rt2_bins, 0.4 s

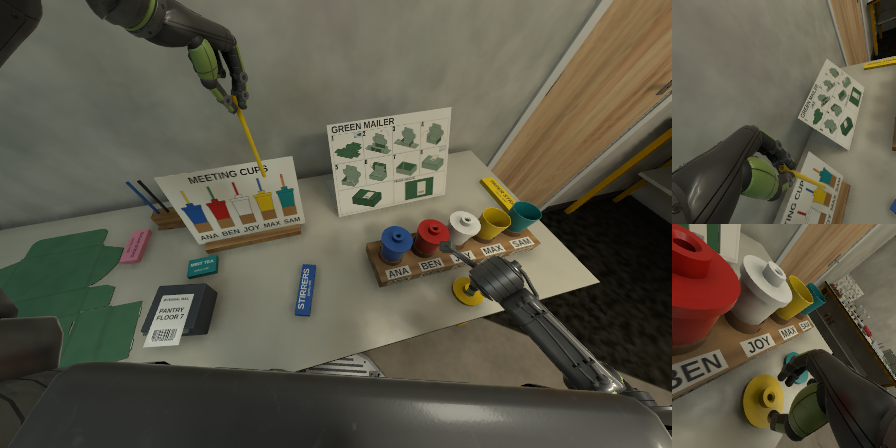R 332 -358 53, -9 -8 -99, 66 -75 0, 42, tips 15 18 124, 24 75 125, 6 75 125, -10 40 66, -22 39 60. L 474 195 447, 6 -3 -100, -93 35 -7, 0, tips 16 -38 124, 24 -53 125, 6 -52 125, -10 -42 60, -21 -40 54. Base. Head 3 54. Camera 95 4 632, 59 3 -81, 5 -100 0

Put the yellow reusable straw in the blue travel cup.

0 128 128 128 128 128 128 143 128 128 128 128 128 128 128 128 128 128 128 128 128 128 128 113 54 117 129 130 121 255 128 128 128 128 128 128 128 128 128 128 128 128 128 128 128 128 128 128 128 128
